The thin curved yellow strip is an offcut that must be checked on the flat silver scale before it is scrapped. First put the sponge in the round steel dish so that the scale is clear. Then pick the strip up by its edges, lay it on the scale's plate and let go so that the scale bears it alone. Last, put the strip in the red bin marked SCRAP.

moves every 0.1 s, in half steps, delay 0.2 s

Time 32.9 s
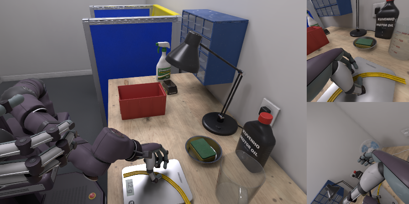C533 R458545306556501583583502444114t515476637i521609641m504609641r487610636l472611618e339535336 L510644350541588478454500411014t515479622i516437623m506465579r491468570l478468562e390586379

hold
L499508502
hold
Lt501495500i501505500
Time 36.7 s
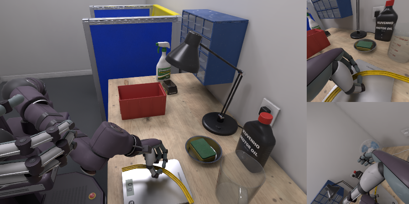C533 R458545306556501583583502444114t515476637i521609641m504609641r487610636l472611618e339535336 L510638351541588478454500411003t516475622i517450623m507464571r491466563l477466557e392579383

L490424565512498507500
L486408582515496509500e491438537
L485398593517496510500
L483396602519494510500
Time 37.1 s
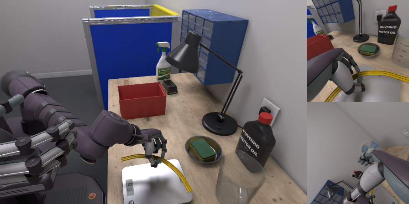C533 R458545306556501583583502444114t515476637i521609641m504609641r487610636l472611618e339535336 L508628359539591484455504411003t516475622i517450623m507464571r491466563l477466557e390571387

L482398608521494511500
L481406617521494511500
L480414621521494511500
L479426627521494511500
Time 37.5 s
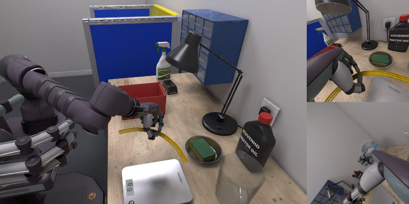C533 R458545306556501583583502444114t515476637i521609641m504609641r487610636l472611618e339535336 L506612377534594495457511410003t516475622i517450623m507464571r491466563l477466557e388561394

L478438632521494511500
L477450636521496511500
L476460640520496511500t499498498
L476470645520494511500t499497498i501505498r500500499l500500499
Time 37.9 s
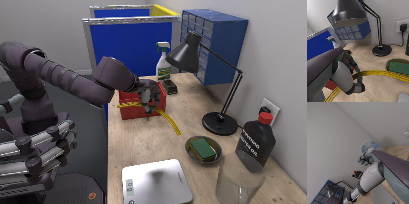C533 R458545306556501583583502444114t515476637i521609641m504609641r487610636l472611618e339535336 L502601398528596507458519411003t516475622i517450623m507464571r491466563l477466557e385553401

L476478647520494511500m500500499l500500498
L476484647521494511500t500497499m500499498r500499498l500499498
L476486647521494511500r500499498l500499498
L476488645521496509500m500499498
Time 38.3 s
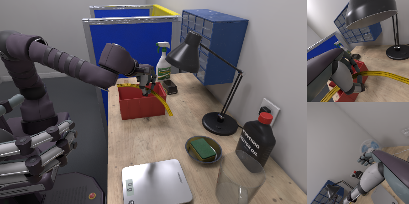C533 R458545306556501583583502444114t515476637i521609641m504609641r487610636l472611618e340535336 L498597422522596518459526412003t516475622i517450624m507464570r491466561l477466555e382546407

L476488645519496510500
L477488642519496510500
L476488640519494510500
L481496627517494510500
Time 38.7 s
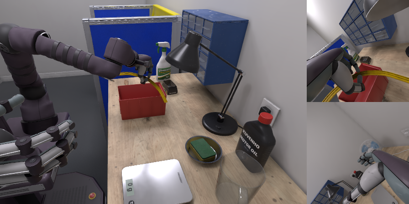C533 R458545306556501583583502444114t515476637i521609641m504609641r487610636l472611618e340535336 L494595445516594529460533415003t516474622i517450624m507463568r491465560l477465554e380542413

L484506605514496507500
L489530575512498505500
L494558547t499499498i501505497m500501501
L498588525t499499499i501504498m500501502r500501501l500501501
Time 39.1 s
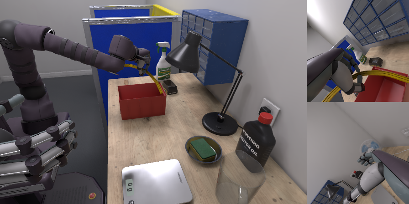C533 R458545306556501583583502444114t515476637i521609641m504609641r487610636l472611618e340535336 L492596464511592537460538417003t516474622i517450624m507463568r491465560l477465554e381541415

L504608514m500501503r500501502l500501502
L504614507e535536466
L503610505i500504498m500500502r500500502l500500502
L503598503
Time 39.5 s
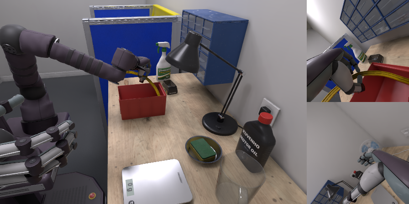C533 R458545306556501583583502444114t515476637i521609641m504609641r487610636l472611618e340535336 L492611467510592539460540417003t516475622i518450624m507464571r491466562l478466555e385546410

L503584503
L501566502499500498500
L500550500501502496500
L496534501504504491500
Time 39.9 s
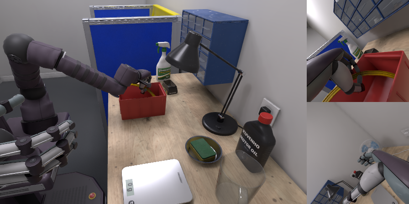C533 R458545306556501583583502444114t515476637i521609641m504609641r487610636l472611618e340535336 L493626467510591539460540417003t516475622i517450624m507464571r491466563l477466557e390552406

L494522500507506486500
L491516498511510479500
L491514496512512476500
L489512497514512474500
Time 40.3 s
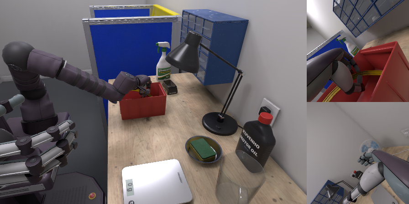C533 R458545306556501583583502444114t515476637i521609641m504609641r487610636l472611618e340535336 L493631467517589542460545420003t516475622i517450624m507464571r491466563l477466557e389557398

L489510497513512472500
L489510497512512474500
L491508498510512477500
L493506498508508483500
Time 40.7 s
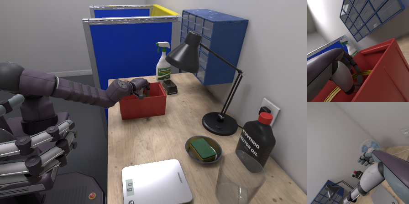C533 R458545306556501583583502444114t515476637i521609641m504609641r487610636l472611618e340535336 L492633467533582546463556426003t516475622i517450624m507464571r491466563l477466557e384573383

hold
L496500501
hold
hold
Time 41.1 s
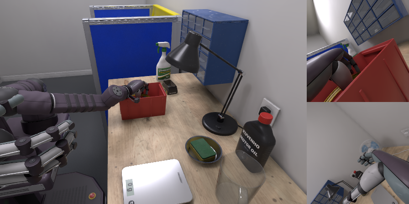C533 R458545306556501583583502444114t515476637i521609641m504609641r487610636l472611618e340535336 L492633466540578548464562430003t516475622i517450624m507464571r491466563l477466557e381585376

hold
Lt500499500i501502499
Lt500501500i500499500
Lt500503500i500497500
Lt499505501i499495500
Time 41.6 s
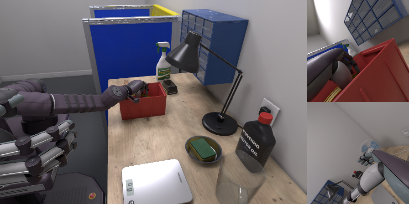C533 R458545306556501583583502444114t515476637i521609641m504609641r487610636l472611618e340535336 L492633466540578548464562430003t516475622i517450624m507464572r491466563l477466557e381585375

Lt499506500i498488499m500500502r500501502l500501502
Lt500501499i499491499m500500503r500502504l500501504
Lt500498499m500501506r500502505l500502504
Lm500501506r500501505l500501503
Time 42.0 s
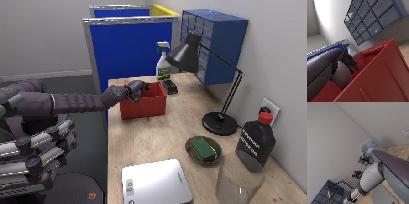C533 R458545306556501583583502444114t515476637i521609641m504609641r487610636l472611618e340535336 L492633466540578548464562430013t515480623i516441623m507464573r491466564l478467558e381585375

L499488502l500501502
L499470502
L499442502l500500501e487444520
L499416502e479420530
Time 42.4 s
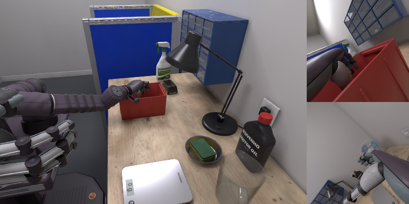C533 R458545306556501583583502444114t515476637i521609641m504609641r487610636l472611618e340535336 L492632466540578548464562430011t515478622i516438623m507465579r491468569l478468562e381584376

L499420502e478414537
L499446502m500500501e485422539
Le492432539
Le496436542
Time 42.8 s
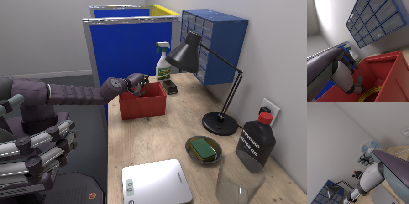C533 R458545306556501583583502444114t515476637i521609641m504609641r487610636l472611618e340535336 L492621466540578548464562430011t515477622i516438623m507465579r491468570l478468562e378571381

Le498436548
Le500434556
Le502430564
Le504430571
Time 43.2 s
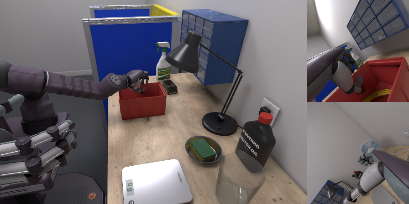C533 R458545306556501583583502444114t515476637i521609641m504609641r487610636l472611618e340535336 L492619466540578548464562430011t515478622i516438623m507465580r491468570l478468562e378561388

Le508430579
Lt500502500i499498500e509434582
L496474501t500512502i499486503e495438578
L490440501t500517511i499479516e472444567
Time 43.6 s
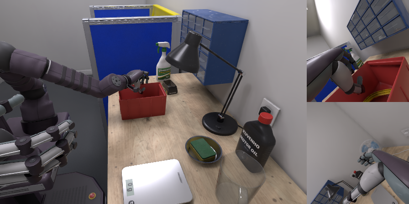C533 R458545306556501583583502444114t515476637i521609641m504609641r487610636l472611618e340535336 L492619466540578548464562430011t515478622i516438623m507465580r491468570l478468562e379550400

L471416499t503525517i500480515
L446412498t501517514
L427422496i500493503
L420434494t498502501
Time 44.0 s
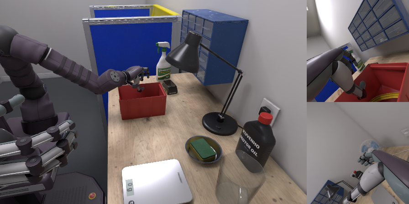C533 R458545306556501583583502444114t515476637i521609641m504609641r487610636l472611618e340535336 L489610466540578548464562430044t517500636i515416638m507465580r491468570l478468562e372541410

L429448496t500501500
L444460498e439474543
L465476499t499501500e462480537
L482486501t499500500
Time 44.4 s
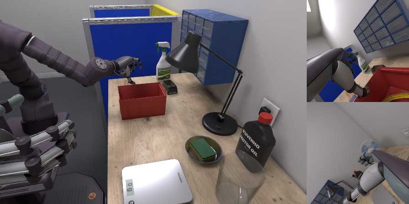C533 R458545306556501583583502444114t515476637i521609641m504609641r487610636l472611618e340535336 L478600465541578548464562430052t516505639i515411640m507465580r491468570l478468562e358535417

hold
hold
L499500502
hold
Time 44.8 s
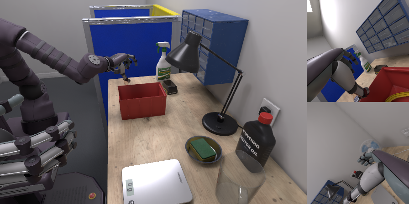C533 R458545306556501583583502444114t515476637i521609641m504609641r487610636l472611618e340535336 L474597465540578548464562430052t515505639i515411640m507465580r491468570l478468562e355533420

hold
hold
hold
hold
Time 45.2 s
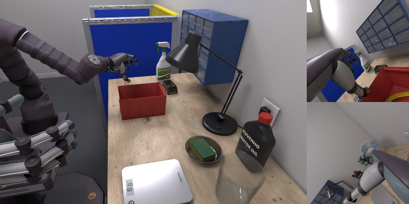C533 R458545306556501583583502444114t515476637i521609641m504609641r487610636l472611618e340535336 L474598465540578548464562430052t515505639i515411640m507465580r491468570l478468562e355533420

hold
hold
hold
hold
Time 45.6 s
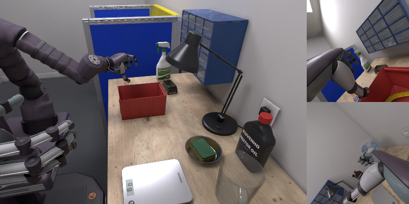C533 R458545306556501583583502444114t515476637i521609641m504609641r487610636l472611618e340535336 L474598465540578548464562430052t515505639i515411640m507465580r491468570l478468562e355533420

done
